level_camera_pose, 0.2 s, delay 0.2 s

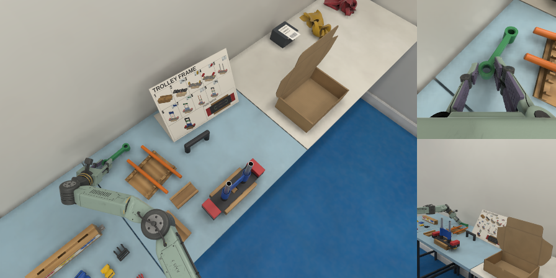R -438 1101 433, 15 67 73, 98 0 -20, 32. Base. Camera 1142, 3 89 46, 100 -3 0
R390775358515567573598500480032 B500500500

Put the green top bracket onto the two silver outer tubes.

R404755358515567573598500480020
